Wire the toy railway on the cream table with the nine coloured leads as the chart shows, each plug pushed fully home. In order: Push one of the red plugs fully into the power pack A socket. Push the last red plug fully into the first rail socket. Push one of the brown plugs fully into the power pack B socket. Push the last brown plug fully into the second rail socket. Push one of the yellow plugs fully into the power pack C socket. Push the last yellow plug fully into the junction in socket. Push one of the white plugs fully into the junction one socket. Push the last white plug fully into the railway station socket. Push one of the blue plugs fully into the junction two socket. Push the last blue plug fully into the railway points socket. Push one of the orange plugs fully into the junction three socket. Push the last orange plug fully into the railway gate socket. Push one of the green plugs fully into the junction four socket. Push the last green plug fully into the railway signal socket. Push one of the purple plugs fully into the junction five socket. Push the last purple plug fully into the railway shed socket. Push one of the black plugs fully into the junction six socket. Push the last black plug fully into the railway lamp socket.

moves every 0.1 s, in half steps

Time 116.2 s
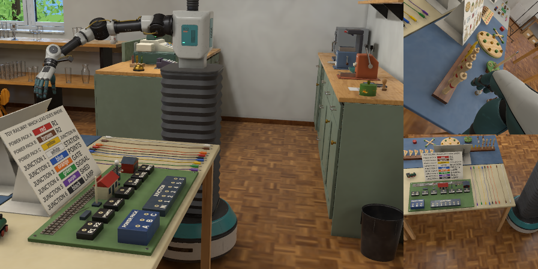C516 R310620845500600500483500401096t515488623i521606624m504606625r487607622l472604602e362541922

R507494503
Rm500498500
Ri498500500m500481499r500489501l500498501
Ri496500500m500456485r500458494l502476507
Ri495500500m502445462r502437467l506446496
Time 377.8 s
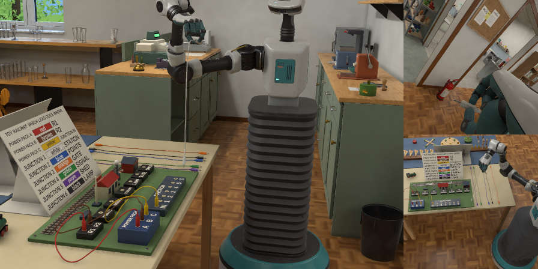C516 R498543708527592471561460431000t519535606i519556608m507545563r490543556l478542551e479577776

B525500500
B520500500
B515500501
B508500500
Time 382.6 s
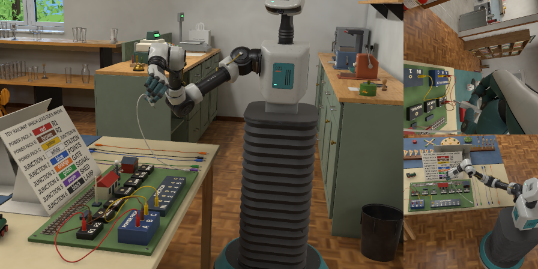C516 R458588646455579458555488418000t518535606i519556607m507545563r489543556l478542551e481605740

hold
hold
hold
hold
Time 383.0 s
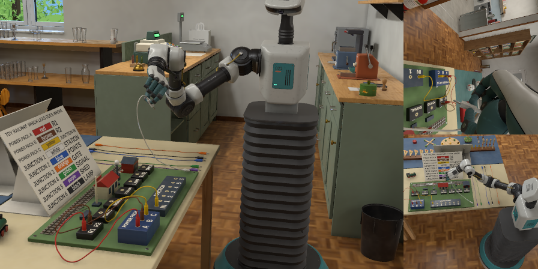C516 R458589645455579458555488418000t518535606i519556607m507545563r489543556l478542551e481605739

hold
R507514488498502506500
R510536469498504512500
R514562452496506516500t501507497i502492496
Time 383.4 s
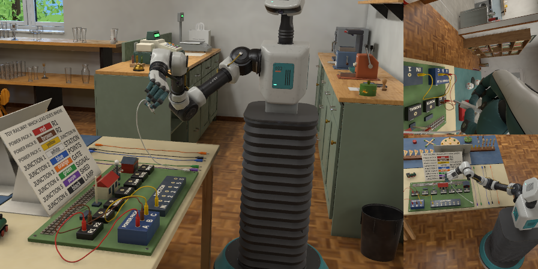C516 R458593641450576458554490417000t518535606i519556607m507545563r489543556l478542551e485609737

R516572442494510521500i502493496
R517582438494512526500t501508496i502491495
R516584436494510528500t501510495i501490493
R517586434494510528500t501512494i501488492
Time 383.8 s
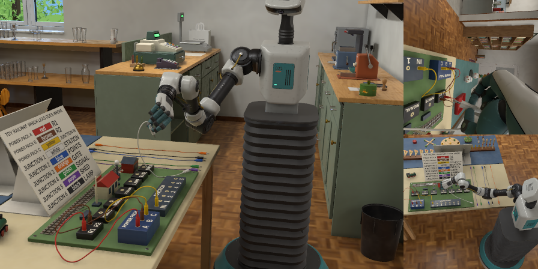C516 R460610628436565459550495413000t518535606i519556607m507545563r489543556l478542551e502620728

R515586433492512527500t501513493i502487491
R515586433492512527500t502515492i503486490
R516590436493510525500t502516491i502485489
R520590443493508523500t502517491i502484489
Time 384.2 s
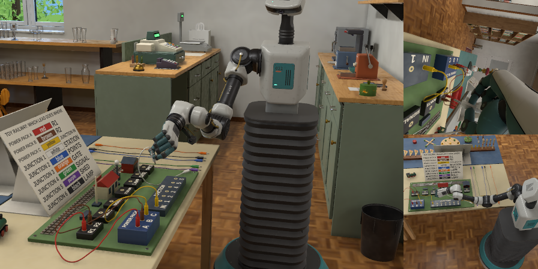C516 R462626616424553462544498410000t518535606i519555607m507545563r489543556l478542551e519626722

R522594453495508519500i503484490
R525592469495504513500
R525582484
R516566498
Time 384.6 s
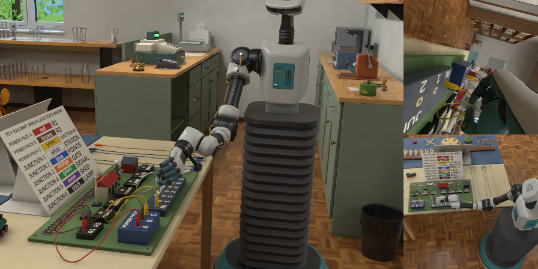C516 R467647608419545463541500409000t518535606i519555608m507545563r489543556l478542551e527627719

R508548501t502512494i503487492
R503526503t501507497i502491495m500501499l500500499
Ri502492495
hold
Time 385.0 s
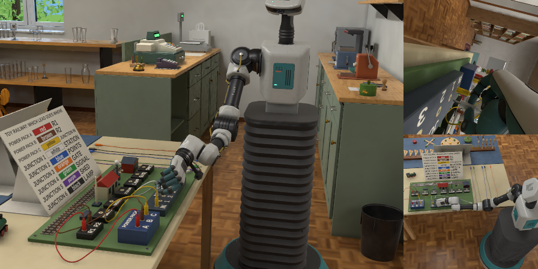C516 R467652609419545463541499409001t518535606i520556608m507546562r489543555l478542550e528628720

hold
hold
hold
R500494500
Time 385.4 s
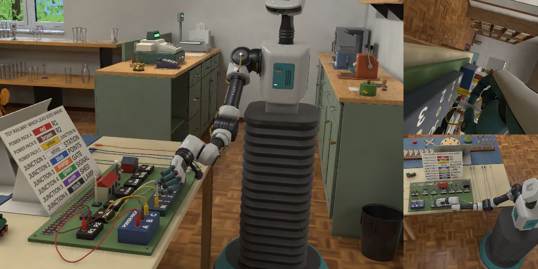C516 R467652609419545463541499409001t518535606i520556608m507546562r489543555l478542550e528628720

hold
R500494500
hold
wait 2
R504498501
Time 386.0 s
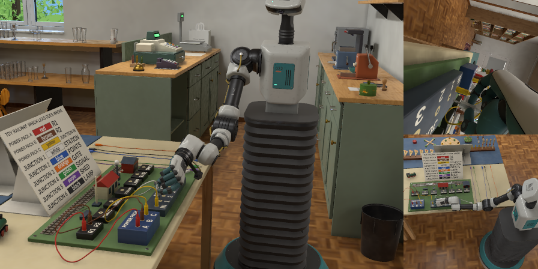C516 R467652608419545463541499409001t518535606i520556608m507546562r489543555l478542550e527627720

R504502500
R505504498
R503506499
R502504501
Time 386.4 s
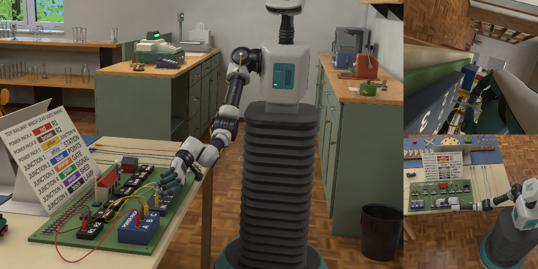C516 R467653608419545463541499409001t518535606i520556608m507546562r489543555l478542550e528627719

R501504503
hold
hold
hold
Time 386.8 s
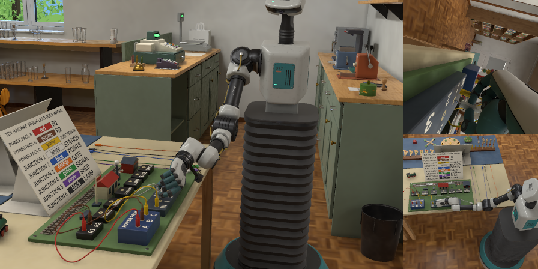C516 R467654608419545463541499409001t518535606i520556608m507546562r489543555l478542550e528627719

hold
hold
R504498501
hold
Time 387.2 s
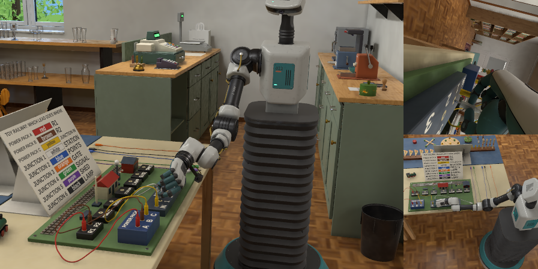C516 R467654608419545463541499409001t518535606i520556608m507546562r489543555l478542550e528627719

hold
Rt502509496i501490494m500499501l501500501
Rt502511495i501489493
Rt503514493i502487491
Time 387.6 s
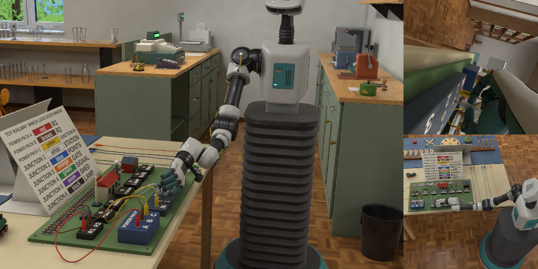C516 R467654608419545463541499409000t518535606i521556608m507545563r489543555l478542551e528627719

R505500504t503515492i502485490
R508502507t503517490i502484488
R510502508i503484489
R509502505
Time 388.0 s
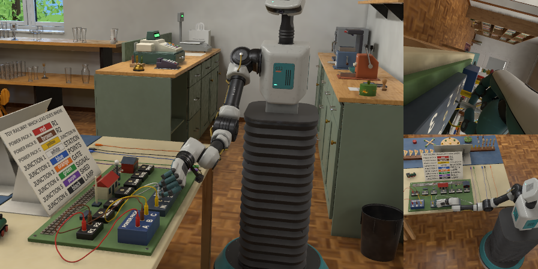C516 R468654609419544463541499409000t518535606i519555608m507545563r489543555l478542551e528628720

R507504505
R505506504
R505510504
R505512504
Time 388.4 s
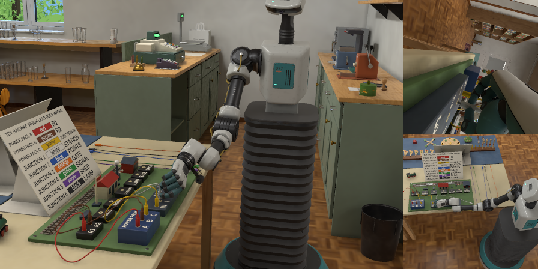C516 R468655609419544463541499409000t518535606i519556608m507545563r489543555l478542551e528628720

hold
hold
hold
hold
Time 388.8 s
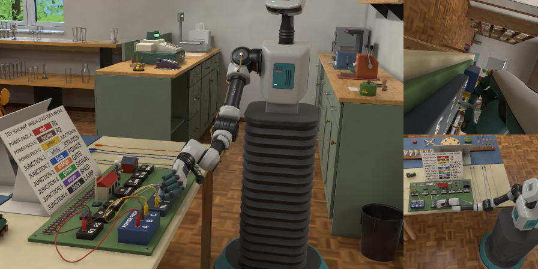C516 R468656609419544462541499409000t518535606i519556608m507545563r489543555l478542551e528628720

hold
hold
R505508504503500499500
R504512506
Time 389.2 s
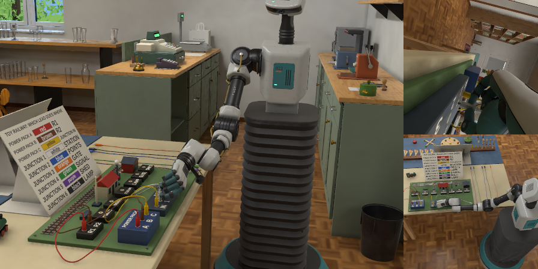C516 R468656609419544463542499409000t518535606i519556608m507545563r489543555l478542551e528628720

R504514506503502499500
R504516506
R504518506
R502520505
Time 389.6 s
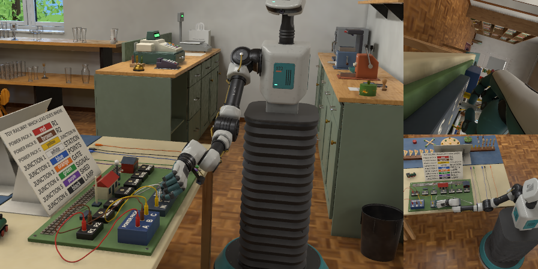C516 R469656609418544463541499409000t517535606i519556608m507545563r489543555l478542551e529628720

R502524507
R502524507503500499500
hold
hold
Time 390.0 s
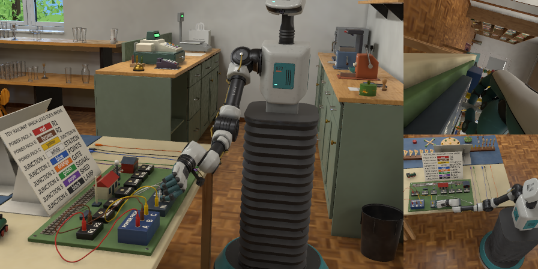C516 R469658609419544463541499409000t517535606i519556609m507545563r489543555l478542551e528628720

hold
R501506503t504513493i502486490
R499496502t502505498i501494497
R500494500503500499500t500499500i500501500
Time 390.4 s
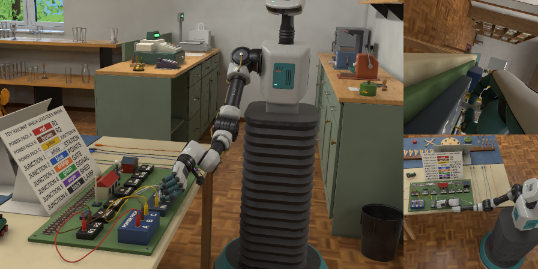C516 R469657609419546463541500409001t518535606i520556609m507545563r489543555l478542551e528627720

Rt499497500i499503500
R501496503t499495500i499505500
R505494504t500492500i499511499m500499505r500499502l500499501
R522484511i499508499m500499506r500498506l501498505
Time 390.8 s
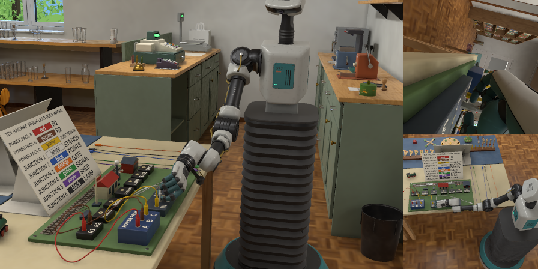C516 R469657609419546464541500409012t517528606i518564608m507544566r490543557l478541551e528628720

R540472518t501499501i499504500m500500506r500499504l500498504
R551460524t500502500m500500506r500498506l501498504
R549450523t500502500m500500505r500499505l501499504
R540428518l501500504
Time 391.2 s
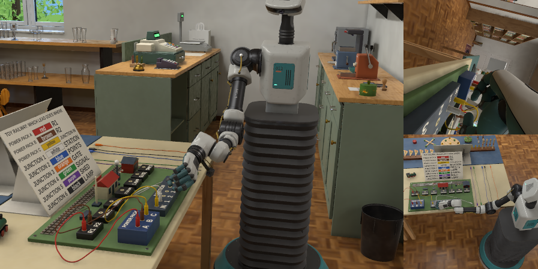C516 R478649613419546463541500409012t517528606i518566608m507544573r490541564l479539557e534633725

R527408515
R515398523505500491500m500500501r500500501
R507408537511498483500
R498438551516496474500
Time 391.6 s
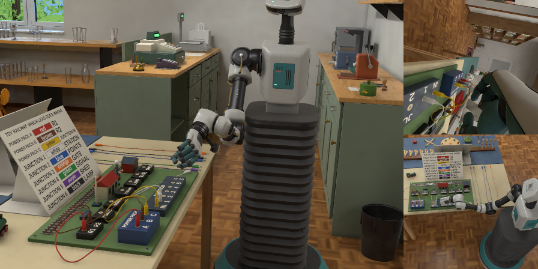C516 R481631619423553465542501409011t517529606i518566608m507544574r490541565l479539559e535632724

R491472557520494469500
R487492557522494466500
R485496556522496466500
R485498556522496466500
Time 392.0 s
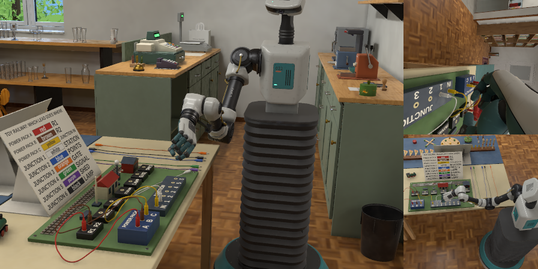C516 R479631630439574471547504412011t517528606i518566608m507544574r490541565l479539559e524631726

R485498554523496464500
R485498554523494464500
R484496554522494466500
R484498552522496466500
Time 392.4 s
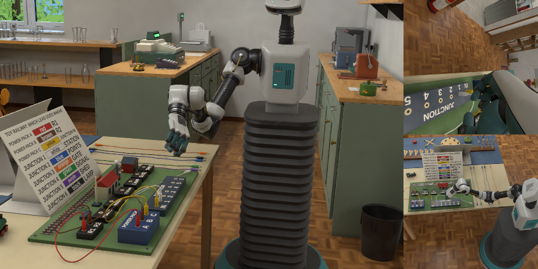C516 R477631641459589481552505414011t517528606i518566608m507544574r490541565l479539559e508627731

R484498552523496464500
R484498552523496464500
R484498552522496466500
R484500552522496466500
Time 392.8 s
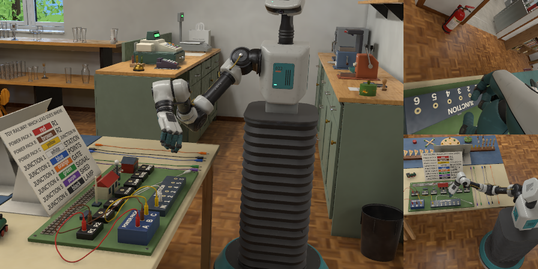C516 R474632652483598495556506417011t517528606i518566608m507544574r490541565l479539559e494620737

R484500552522494466500
R484500552520494465500
R484500552520494465500
R486502553522496466500
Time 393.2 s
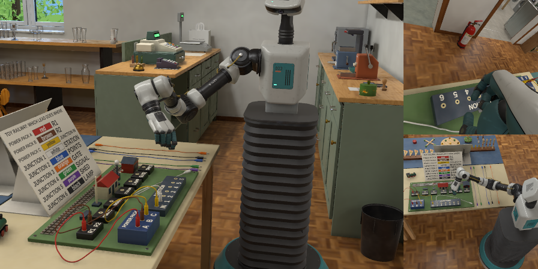C516 R472633663507599510560504420011t517528606i518566608m507544574r490541565l479539559e484612743

R485502554522496466500
R486502553521496467500
R488502549518494470500
R491502539514496475500
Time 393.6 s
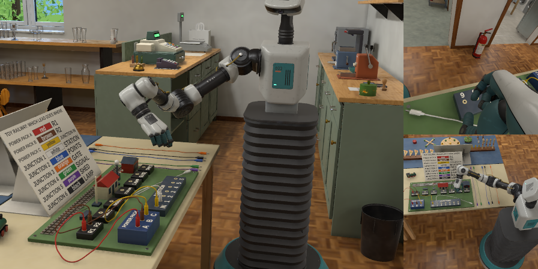C516 R469634674528593524563501423011t517528606i518566608m507544574r490541565l479539559e480607745

R494500532511498483500
hold
R501496509503498497500
hold
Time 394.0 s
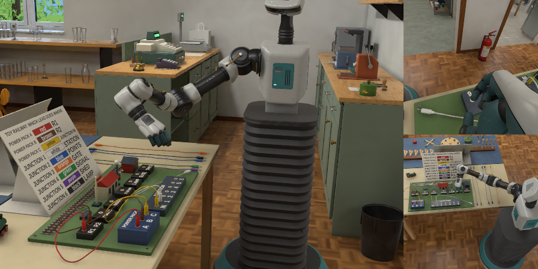C516 R469634677533590528564500423011t517528606i518566608m507544574r490541565l479539559e479606745

R504496501500500500500
hold
hold
R513510509500498500500
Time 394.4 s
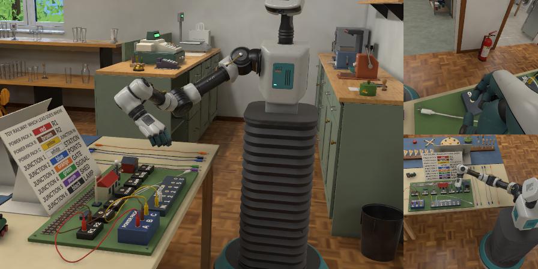C516 R469634677533590528564500423011t517528606i518566608m507544574r490541565l479539559e479606745

R527528519499494502500i500499500
R540546530499490502500
R548556538499488502500t500501500
R555566541500488500500
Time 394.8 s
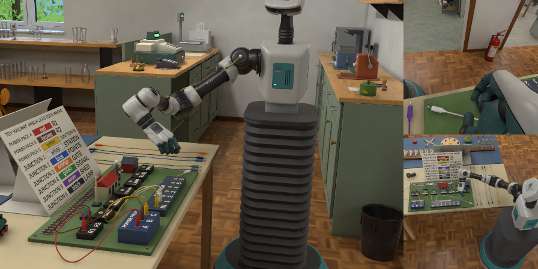C516 R477645683530591530569501428011t517529606i518565608m507544574r490541565l479539559e479611753

R559570542498486499500i500499500
R559570542498486499500
R553564540500488500500
R540562530500490500500
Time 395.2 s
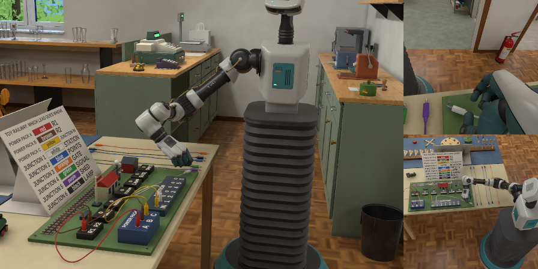C516 R488659691528591532576500434010t517529606i518564608m507544574r490541565l479539559e482617763

R525554518
R512546509
R505532504
R502516501
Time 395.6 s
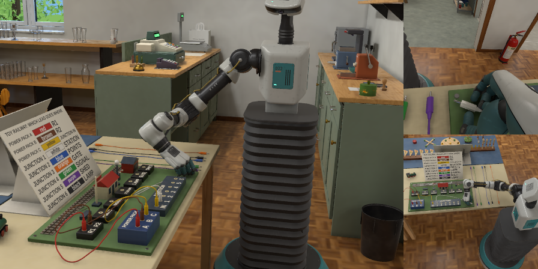C516 R490668693527591532577500436010t518530606i518564608m507544574r490541565l479539559e486622764

hold
hold
Rt500504500i500495500
hold
R502498501
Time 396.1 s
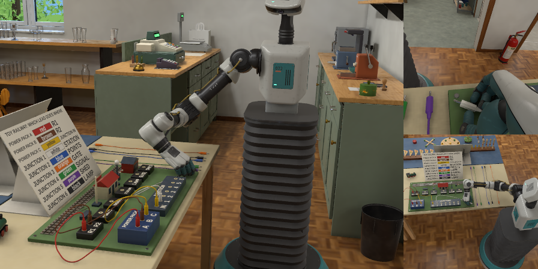C516 R490668693527591532577500436005t518532606i518561608m507544574r490541565l479539559e487622763

Rt500503500i501495500
hold
Ri500495500
Rt500499499i500499499
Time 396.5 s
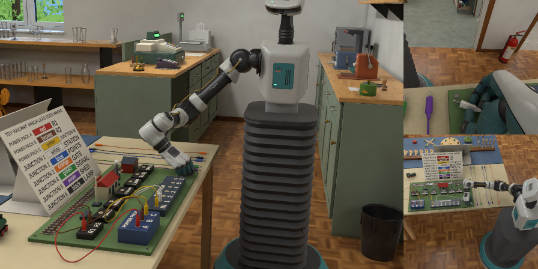C516 R490668692527591532577500436002t518534606i519557608m507544574r490541565l479539559e487622763

R501498503t500502498i501497498m500500497r500500498l500500498
Rt500503498r500500497
R501496503t500503499i500498499m500500497l501500497
Rt500501500i500498500m500500497r500500497
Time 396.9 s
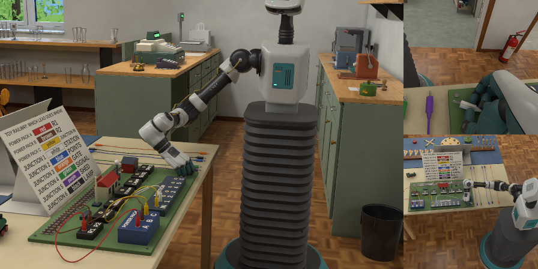C516 R490668693527591532576500436001t518534605i519557607m507544571r490541563l479539557e487622764

Rm500500497r500500497l501501498
Rr500501498
R502494501t500502499i500497498l500501499
R502474501t500504498i501495497m500500499r500501499
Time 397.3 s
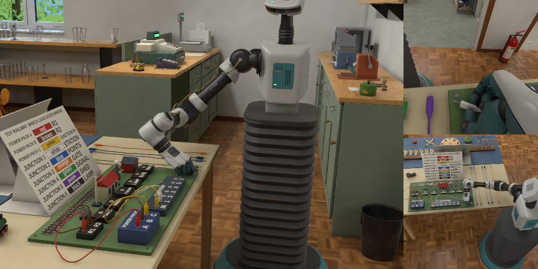C516 R490668693527591532576500436001t518534606i519557608m507544568r490541561l479540555e486622764

R501450498499500502500t500506497i501493496m500500497r500501498l500501498
R496426483495500507500r500501497
R490414466491502512500t501507497i501493497m500500497l500501498
R481412443487506516500m500501498r500501497l500501498
